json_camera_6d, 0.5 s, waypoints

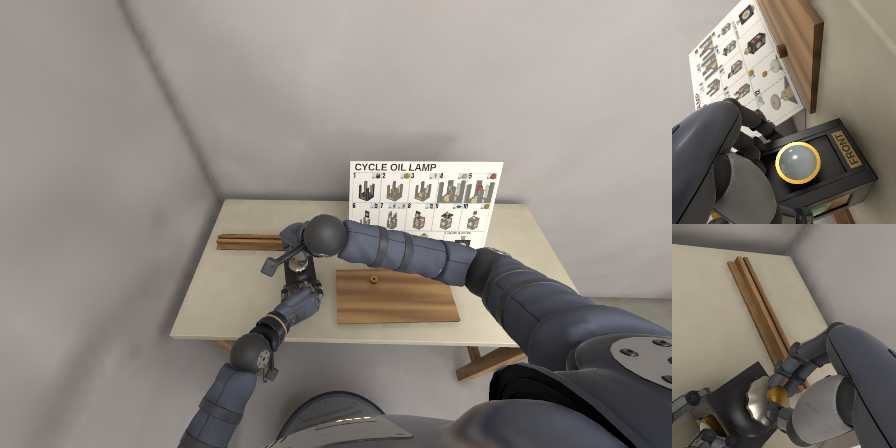R -95 85 636, -1 63 78, -61 -62 50, 11, tips 14 33 124, 23 60 125, 6 59 125, -10 42 56, -22 42 51. L -90 166 682, -17 -39 90, -98 15 -12, 44, tips 14 -8 124, 14 -89 125, 6 -45 63, -10 -43 56, -22 -41 51. Camera 708, 0 -63 -78
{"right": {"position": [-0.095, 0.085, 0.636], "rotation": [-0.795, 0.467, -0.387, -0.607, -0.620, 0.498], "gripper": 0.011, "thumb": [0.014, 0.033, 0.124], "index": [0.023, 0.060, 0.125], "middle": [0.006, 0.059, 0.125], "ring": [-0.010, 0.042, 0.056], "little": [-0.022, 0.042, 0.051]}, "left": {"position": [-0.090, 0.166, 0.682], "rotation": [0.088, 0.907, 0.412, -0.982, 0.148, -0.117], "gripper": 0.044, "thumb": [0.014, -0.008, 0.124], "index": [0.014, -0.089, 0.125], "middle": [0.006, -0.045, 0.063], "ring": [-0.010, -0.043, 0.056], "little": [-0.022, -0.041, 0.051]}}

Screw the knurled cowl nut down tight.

{"right": {"position": [-0.097, 0.084, 0.636], "rotation": [-0.963, 0.206, -0.174, -0.269, -0.750, 0.604], "gripper": 0.015, "thumb": [0.014, 0.031, 0.124], "index": [0.024, 0.062, 0.125], "middle": [0.006, 0.060, 0.125], "ring": [-0.010, 0.042, 0.056], "little": [-0.021, 0.042, 0.051]}, "left": {"position": [-0.091, 0.167, 0.683], "rotation": [0.088, 0.907, 0.411, -0.982, 0.148, -0.116], "gripper": 0.029, "thumb": [0.016, -0.029, 0.123], "index": [0.016, -0.069, 0.125], "middle": [0.006, -0.045, 0.063], "ring": [-0.011, -0.042, 0.056], "little": [-0.021, -0.041, 0.051]}}
